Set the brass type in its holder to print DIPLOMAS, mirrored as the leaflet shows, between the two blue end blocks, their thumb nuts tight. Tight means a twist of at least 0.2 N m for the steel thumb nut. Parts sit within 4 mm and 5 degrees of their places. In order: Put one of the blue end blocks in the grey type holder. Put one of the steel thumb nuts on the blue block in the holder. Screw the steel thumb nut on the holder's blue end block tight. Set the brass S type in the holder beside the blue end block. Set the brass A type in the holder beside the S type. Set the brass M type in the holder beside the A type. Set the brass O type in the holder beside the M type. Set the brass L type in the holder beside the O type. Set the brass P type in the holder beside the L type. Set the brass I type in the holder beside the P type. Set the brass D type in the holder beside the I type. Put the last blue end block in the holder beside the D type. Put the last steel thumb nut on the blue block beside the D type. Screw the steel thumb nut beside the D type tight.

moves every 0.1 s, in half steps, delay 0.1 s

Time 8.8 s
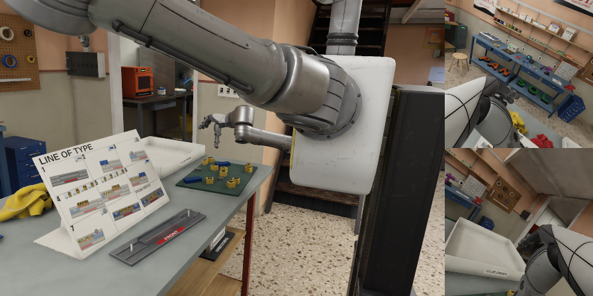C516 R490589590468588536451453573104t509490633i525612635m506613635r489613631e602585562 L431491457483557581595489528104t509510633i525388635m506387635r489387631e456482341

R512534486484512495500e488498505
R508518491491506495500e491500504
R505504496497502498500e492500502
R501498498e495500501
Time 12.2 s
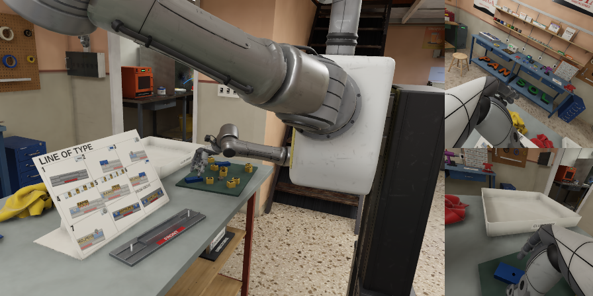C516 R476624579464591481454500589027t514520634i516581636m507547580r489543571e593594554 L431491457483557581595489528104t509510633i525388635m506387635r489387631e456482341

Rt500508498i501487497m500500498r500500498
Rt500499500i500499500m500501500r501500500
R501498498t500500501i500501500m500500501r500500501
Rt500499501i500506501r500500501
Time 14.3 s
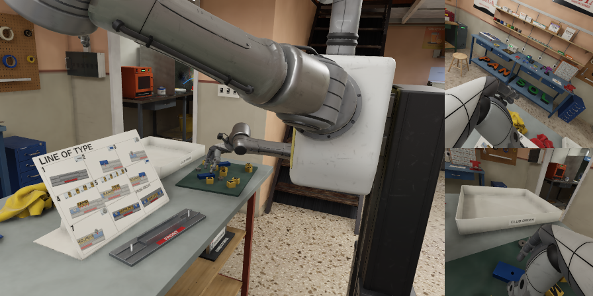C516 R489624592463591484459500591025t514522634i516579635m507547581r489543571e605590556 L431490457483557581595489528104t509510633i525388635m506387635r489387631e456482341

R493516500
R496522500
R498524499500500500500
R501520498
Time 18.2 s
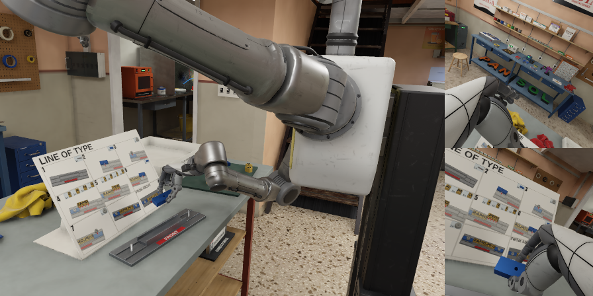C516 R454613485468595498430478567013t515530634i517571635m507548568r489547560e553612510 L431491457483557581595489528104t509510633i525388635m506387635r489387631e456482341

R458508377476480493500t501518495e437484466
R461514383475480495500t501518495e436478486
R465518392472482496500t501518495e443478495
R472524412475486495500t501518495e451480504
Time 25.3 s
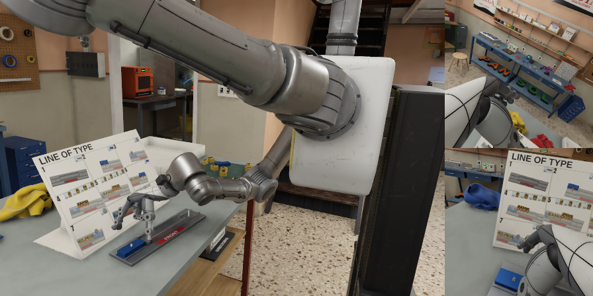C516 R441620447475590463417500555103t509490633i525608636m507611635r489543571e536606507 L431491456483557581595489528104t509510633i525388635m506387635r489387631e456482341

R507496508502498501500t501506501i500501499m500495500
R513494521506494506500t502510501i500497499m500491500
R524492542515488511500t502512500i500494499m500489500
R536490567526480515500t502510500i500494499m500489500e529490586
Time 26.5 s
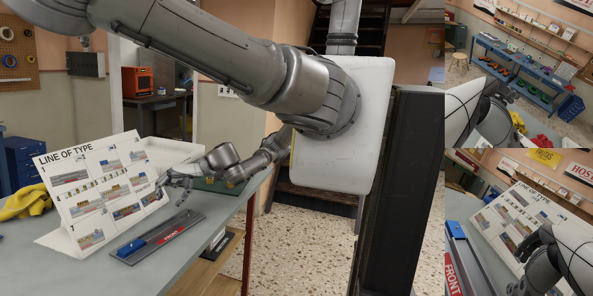C516 R464615496462593500408463489040t514523634i525581636m507578636r489543571e565578570 L431490457483557581595489528104t509510633i525388635m506387635r489387631e456482341

R559496626529456494500t500502500i500495500e573346597
R559498626527454490500i500498500
R557502625524454486500t501512498i500493499m500494498r500500498
R557502625522454482500t500501500i500499500m499500500r500500501
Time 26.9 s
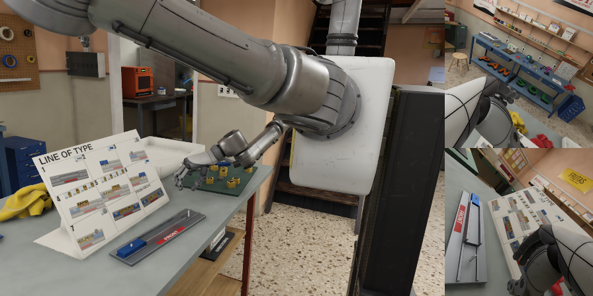C516 R476615523465593509416473453032t515526634i525575635m507574635r489543571e579546586 L431490457483557581595489528104t509510633i525388635m506387635r489387631e456482341

R553502616517456482500t500504499i500497499m500498499r500500501
R545502602510462483500t499496501i500502500m500503501
R538504591507468483500
R536502590506468482500
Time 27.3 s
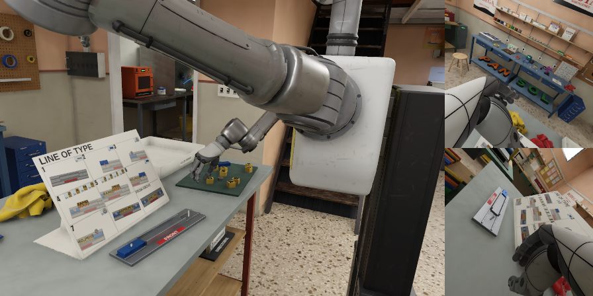C516 R486616546473596510432489427028t515529634i525573635m507573635r489543572e580519590 L431490457483557581595489528104t509510633i525388635m506387635r489387631e456482341

R538504594504466481500e446410497
R543506598501464478500e447446495
R551514608500460472500e451480497
R550514614496456470500e450508499
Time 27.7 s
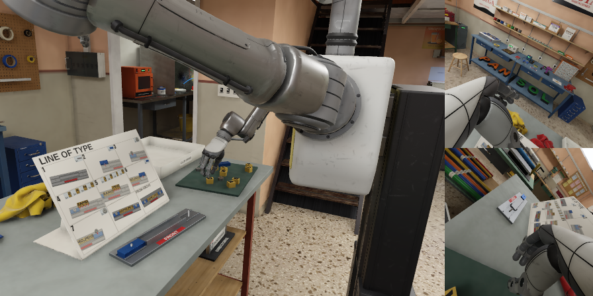C516 R495618565483598507452498412030t515528634i525574635m507574635r489543572e572507589 L431491457483557581595489528104t509510633i525388635m506387635r489387631e456482341

R544518604494460474500
R534520582494470478500
R520518549496480484500e462536499
R509512521499490490500e475532499
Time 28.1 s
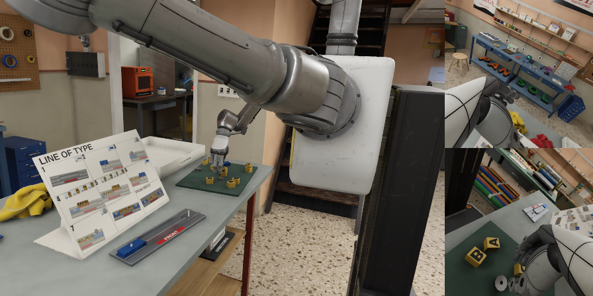C516 R503622585497600500476499403030t515528634i525574635m507574635r489543572e564513589 L431491457483557580595489528104t509510633i525388635m506387635r489387631e456482341

R503508506
hold
hold
hold
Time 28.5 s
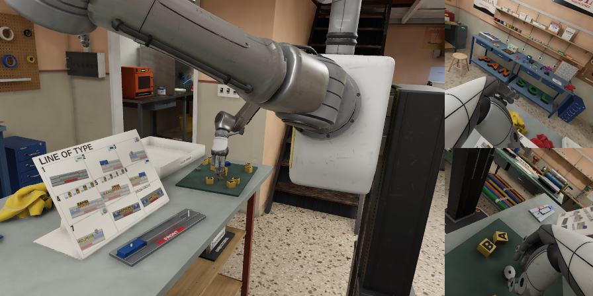C516 R504624587500600500478500402030t515528634i525574635m507574635r489543572e563515589 L431490457483557581595489528104t509510633i525388635m506387635r489387631e456482341

hold
hold
R500496496
hold
hold
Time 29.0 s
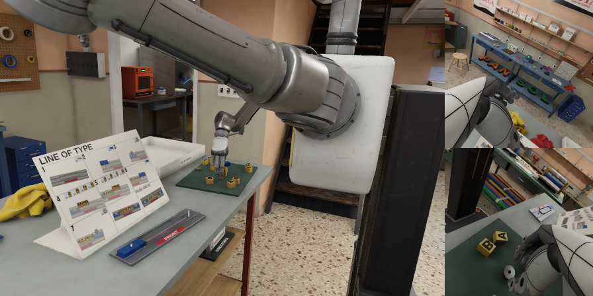C516 R504623587500600500478500402030t515528634i525574635m507574635r489543572e563515589 L431491457483557580595489528104t509510633i525388635m506387635r489387631e456482341

R500498496
hold
hold
R502500497
R503506495
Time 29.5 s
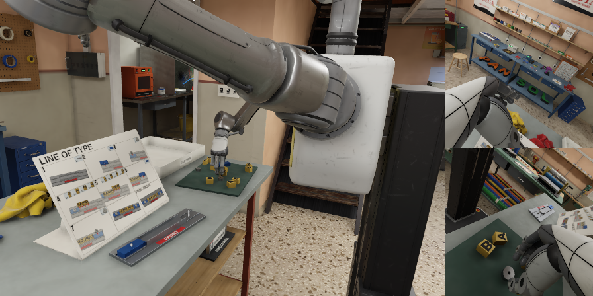C516 R504624586500600500478500402030t515528634i525574635m507574635r489543572e563515589 L431491457483557580595489528104t509510633i525388635m506387635r489387631e456482341

R503514495500498500500
R502520497
R502522497
R502522497
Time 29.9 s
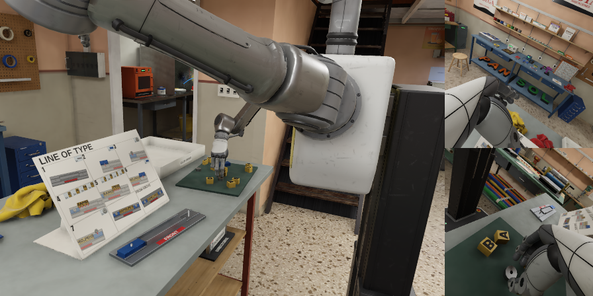C516 R504627586501600500479500402030t515528634i525574635m507574635r489543572e562518589 L431490457483557580595489528104t509510633i525388635m506387635r489387631e456482341

R501518498
R502512497
hold
hold
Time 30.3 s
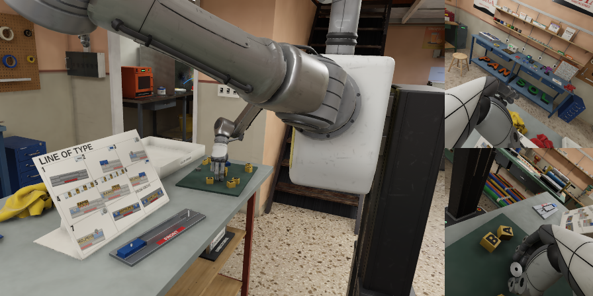C516 R504631586500600500479500402030t515528634i525574635m507574635r489543572e561520589 L431491457483557580595489528104t509510633i525388635m506387635r489387631e456482341

R501498498
hold
Rt500502500m500498500
Rt501505500i500497500m500495500
Rm500495500
Rt501505500i500496500m500495500
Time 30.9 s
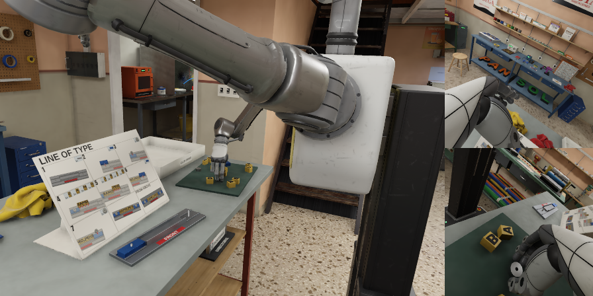C516 R504631586500600500479500402025t515530634i525573635m507571635r489543572e561520589 L431491457483557580595489528104t509510633i525388635m506387635r489387631e456482341

Ri500496500
Rt500500499m500499500
Rt500506499i500499500m500497499
Rt502518494i499494498m500491496r500500497
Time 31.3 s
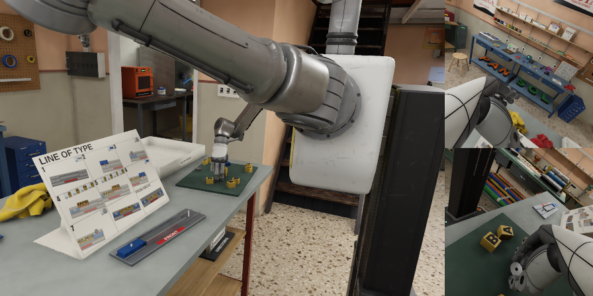C516 R504631586500600500479500402021t515531634i526569635m507568636r489543572e561520589 L431491457483557581595489528104t509510633i525388635m506387635r489387631e456482341

R501496498t503527490i498490496m499487494
R502490497t502523492m499488495r500500497
R500478496t502520493r500500497
R500462493t501519494i499489497r500500497
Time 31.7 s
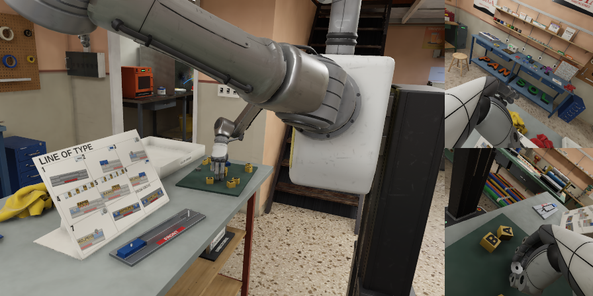C516 R504629586500600500479500402017t516535633i525570635m506567635r489543568e561519589 L431491457483557580595489528104t509510633i525388635m506387635r489387631e456482341

R498448487501496503500t501519494m500490496r500500497
R488444468502490508500t501519494i499490498r500501497
R479448444504482514500t501518494i499491497m500491496r500501497
R465460416507472520500t501517495i499492498m500491497r500501497
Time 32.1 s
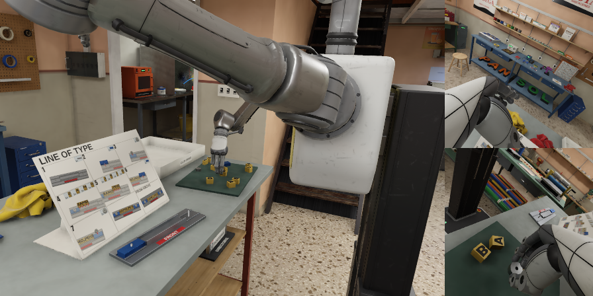C516 R501619580495600502486501401017t516534634i526569635m507567635r489544564e565511589 L431490457483557581595489528104t509510633i525388635m506387635r489387631e456482341

R455470393508464526500t501515495i499493498m500492497r500501497
R450478379511458525500t500515496e460484493
R448482373512458523500t500514496i499494498m499493497r500501499
R446486372512458519500t500513496r500502499
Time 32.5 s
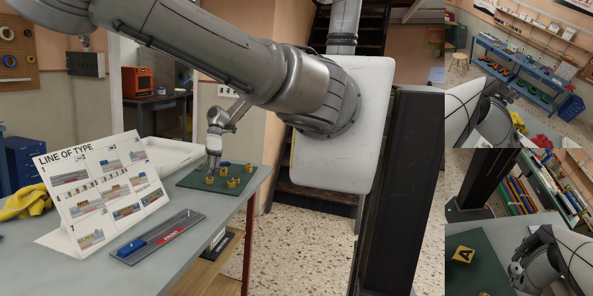C516 R490614556476597506514509401018t516534634i526569635m507567635r489545561e559507588 L431491457483557580595489528104t509510633i525388635m506387635r489387631e456482341

R446488372513458514500t500512496
R446490372515458511500t500512497m500494498
R446490372517458507500t500513496
R445492371516460505500t500514496m500493497e361480436
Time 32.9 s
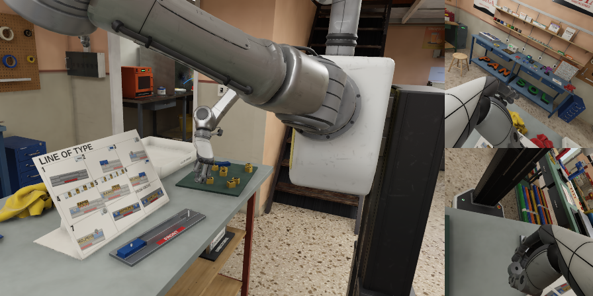C516 R479613530466594507542522412018t516534634i526569635m506567635r489547560e537504581 L431491457483557580595489528104t509510633i525388635m506387635r489387631e456482341

R445494371514460499500t500514496e353482415
R444496373514460496500t500514496
R443498375513458494500t500514496
R443498375513458489500t500514496
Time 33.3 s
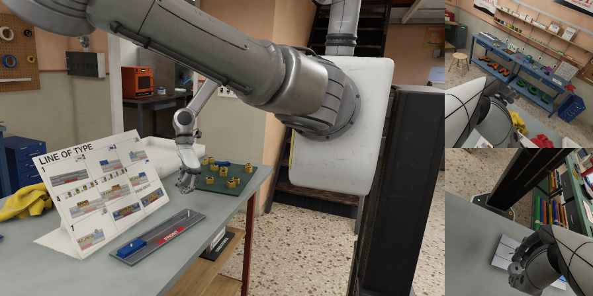C516 R466612503466594507566529431018t516534634i526569635m506567635r489547560e508501561 L431491457483557581595489528104t509510633i525388635m506387635r489387631e456482341

R443502375511458485500t500514496
R443502375510460483500t500514496
R442506377506460481500t500514496
R442508377504458477500t500514496
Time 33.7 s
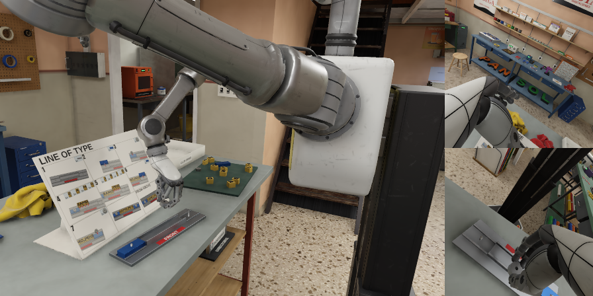C516 R454614476477597505587523456018t516534634i526569635m506567635r489547560e487508533 L431491457483557581595489528104t509510633i525388635m506387635r489387631e456482341

R443512379502458476500t500514496
R447516391501462478500t500514496
R454520407499468478500t500514496
R465526429498474483500t500514496
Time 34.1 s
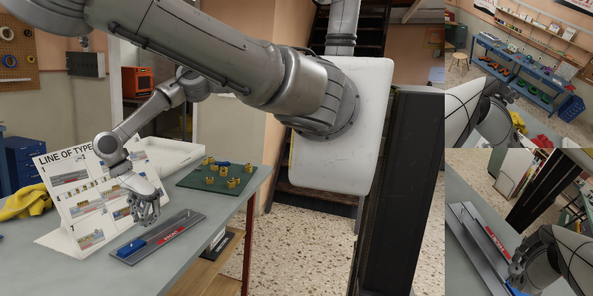C516 R444617452495600501598505483018t516534634i526569635m506567635r489547560e479527499 L431491456483557581595489528104t509510633i525388635m506387635r489387631e456482341

R478530450499482490500t500514496i498493498
R491526476499490497500t500514496
R499518495t500514496
R502510504501500503500t500514496
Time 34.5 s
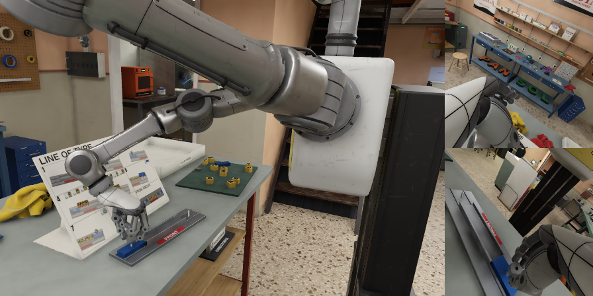C516 R440623445501600499600499492018t516534634i525569635m506567635r489547560e483542481 L431490456483557581595489528104t509510633i525388635m506387635r489387631e456482342

R504504505t500514496
Rt499514496
Rt499514496
Rt499514496
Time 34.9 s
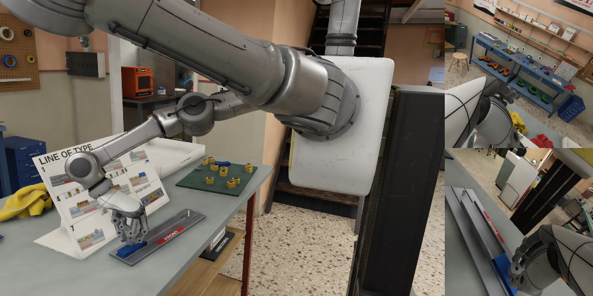C516 R440623445500600500600500492018t516534634i525569635m506567635r489547560e483543481 L431491456483557581595489528104t509510633i525388635m506387635r489387631e456482341

Rt499514496
Rt499514496
R506498506t499514496
R508500507t499514496
R507504508t499514496
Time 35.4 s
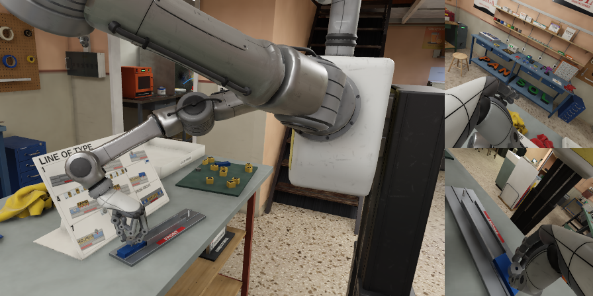C516 R440624445500600500600500492018t516534634i525569635m506567635r489547560e483543481 L431491456483557581595489528104t509510633i525388635m506387635r489387631e456482341

R508504507t499514496
R507504504t499514496
R505502503t499514496
R506502501t498514496
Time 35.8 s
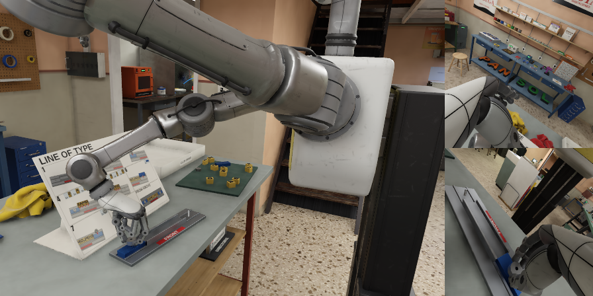C516 R440625446500600500600500492018t516534634i525569635m506567635r489547560e484544481 L431491456483557581595489528104t509510633i525388635m506387635r489387631e456482341

Rt498514496
R507500504t498514496
Rt498514496
Rt498514496
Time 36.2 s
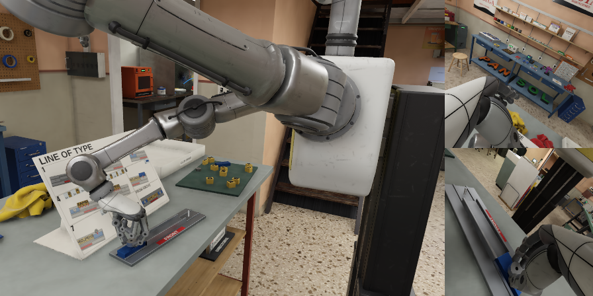C516 R440626446500600500600500492018t516534634i525569635m506567635r489547560e484545480 L431491456483557581595489528104t509510633i525388635m506387635r489387631e456482341

Rt498514496
R504496505500508500500t498511497i500495499m500495499
R506498506502528501500t497509497
R506498506502554501500t497507498i500496499m501496499
R506498506500582500500t497506498i499497499m501497498
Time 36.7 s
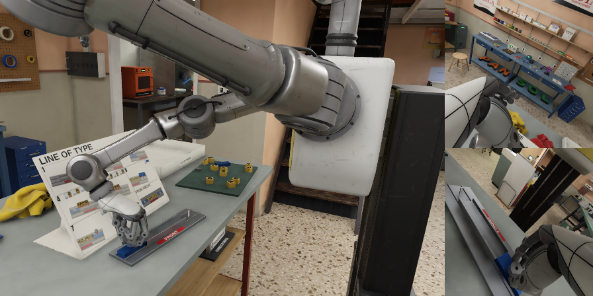C516 R440626446500600501598500478019t516533634i526569635m506567636r489547560e483543487 L431490456483557581595489528104t509510633i525388635m506387635r489387631e456482341

R505498507497602501500t497506499m500498499r500499501
R507498508497610501500t498505499i499498500
R508496507497610501500t498507498i500497499m500496499r500499502
R507496504497610501500t498507498r500500501
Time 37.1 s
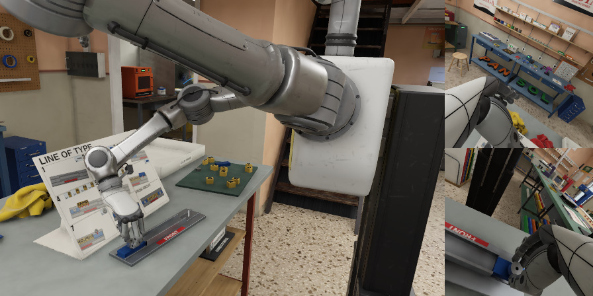C516 R441626446500600501559501419020t516533634i525570635m507568635r489546561e483537514 L431491457483557581595489528104t509510633i525388635m506387635r489387631e456482341

R505498503497610501500t497506498m500496499
R505498503497610501500t497507498m500495498
R508496502497610501500t498508498r500500499
R507496500497610501500t498509498i499496499m500494498
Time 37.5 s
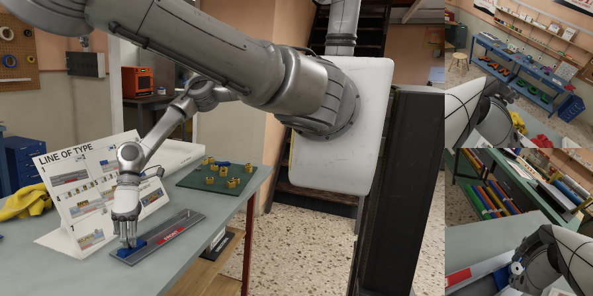C516 R441626446500600501484501401020t516533634i526569635m507569636r489546562e486526528 L431491457483557581595489528104t509510633i525388635m506387635r489387631e456482341

R508496498497608501500t498509497
R507494495497608501500t498509497e471396391
R504494498499610502500t498509497e479442400
R504496500503610502500t498511497i500498499e488490437
